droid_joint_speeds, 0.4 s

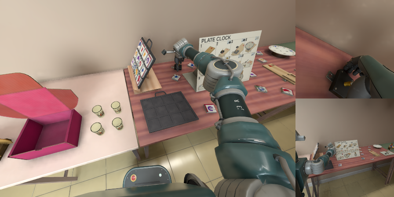R joints 89 24 -102 34 -111 55 -148, 795 -300 17, -5 -21 -98, 97 -24 0, 76, tips 15 1 124, 21 92 125, 4 93 125, -12 93 122, -27 94 108. Torso joints 562. Base. Head -5 52. Camera 130 -10 476, 62 -5 -79, -8 -100 0

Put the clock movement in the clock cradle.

[0.00, 0.00, 0.00, 0.00, 0.00, 0.00, 0.00, 0.33, 0.000, 0.016, 0.000, 0.000, -0.014, -0.001, 0.000, -0.013, 0.000, 0.000, -0.012, 0.000, 0.000, -0.010, 0.005, 0.000, 0.000, 0.000, 0.000, 0.00, 0.00]
